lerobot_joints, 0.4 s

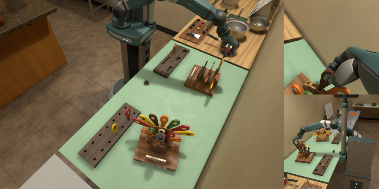R joints -96 53 55 35 -5, -34 751 227, 5 1 -100, -18 98 0, 2, tips 16 36 124, 21 54 125, 5 53 126. Torso joints 728. Base. Camera 967 781 920, -51 -33 -80, -56 83 1
{"j1.pos": -96.2, "j2.pos": 52.9, "j3.pos": 54.7, "j4.pos": 35.1, "j5.pos": -5.0, "grip.pos": 3, "thumb_x.pos": 15.6, "thumb_y.pos": 36.0, "thumb_z.pos": 123.9, "index_x.pos": 20.7, "index_y.pos": 54.0, "index_z.pos": 125.1, "middle_x.pos": 4.8, "middle_y.pos": 53.0, "middle_z.pos": 125.5, "t1.pos": 728.2, "forward.pos": 0.0, "left.pos": 0.0, "turn_left.pos": 0.0}

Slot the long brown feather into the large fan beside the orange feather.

{"j1.pos": -96.0, "j2.pos": 53.4, "j3.pos": 55.2, "j4.pos": 34.0, "j5.pos": -5.2, "grip.pos": 0, "thumb_x.pos": 17.3, "thumb_y.pos": 54.2, "thumb_z.pos": 117.1, "index_x.pos": 20.1, "index_y.pos": 42.6, "index_z.pos": 120.3, "middle_x.pos": 4.5, "middle_y.pos": 45.7, "middle_z.pos": 122.0, "t1.pos": 728.2, "forward.pos": 0.0, "left.pos": 0.0, "turn_left.pos": 0.0}
